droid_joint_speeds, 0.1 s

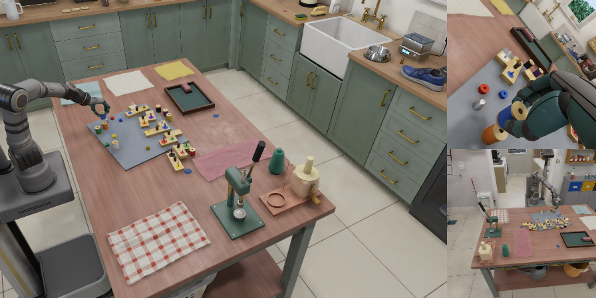R joints -103 -7 -59 126 -60 35 79, 408 226 95, 11 1 -99, 99 12 11, 21, tips 13 22 104, 20 56 105, 5 56 105. Torso joints 522. Base. Camera 222 -1269 1084, 39 65 -65, 87 -48 4

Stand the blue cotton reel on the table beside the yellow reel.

[1.24, 1.06, 0.28, -0.59, 2.45, -0.71, -2.29, 0.92, 0.000, 0.000, 0.000, 0.000, 0.000, 0.000, 0.000, 0.000, 0.000, 0.000, 0.000, 0.000, 0.00]
